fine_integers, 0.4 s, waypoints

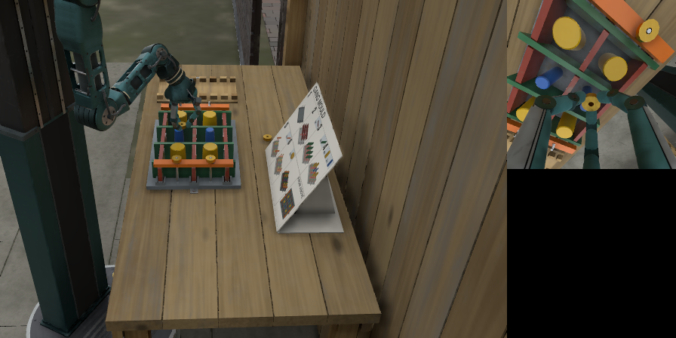R 160 303 141, 0 0 -100, -83 -56 0, 22, tips 0 -19 151, 16 9 151, -18 10 152. Base. Camera 973 -993 1054, -32 75 -58, 90 42 5
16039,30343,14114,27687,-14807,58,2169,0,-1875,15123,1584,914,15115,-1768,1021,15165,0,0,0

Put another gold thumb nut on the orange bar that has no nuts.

10260,41489,14098,30433,-7820,-75,742,0,239,13989,-1044,-573,13288,1130,-678,13117,0,0,1
